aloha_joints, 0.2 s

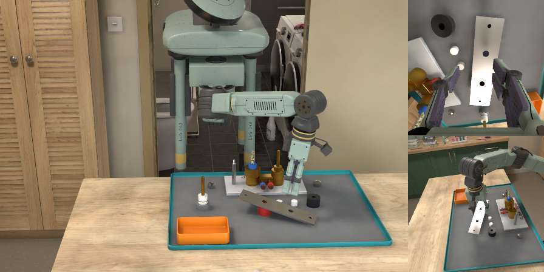R joints 11 114 -90 59 -73 110 -25, 794 189 103, -5 -14 -99, 96 -28 -1, 56. Torso joints 579. Base. Camera 2307 -104 879, -92 2 -38, 3 100 0
[0.185, 1.983, -1.576, 1.028, -1.266, 1.912, -0.428, 0.47, 0.579, 0.000, 0.000, 0.000]

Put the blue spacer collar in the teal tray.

[0.362, 2.028, -1.451, 1.246, -1.184, 1.884, -0.418, 0.35, 0.579, 0.000, 0.000, 0.000]
